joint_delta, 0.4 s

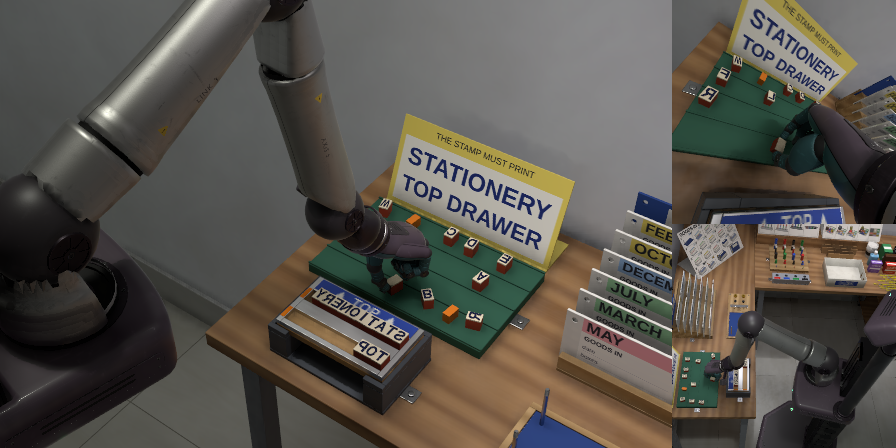R joints -4 63 -6 108 -4 -28 10, 545 3 24, 0 0 -100, 100 -5 0, 12, tips 15 29 124, 15 67 125, 6 44 74, -10 41 66, -22 39 59. Torso joints 817. Base. Camera -167 -778 1087, 46 59 -67, 77 -63 -3

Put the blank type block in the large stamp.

R502455501524494520499495t500502500i500496500m500500500r500500500l500500499 B500500500
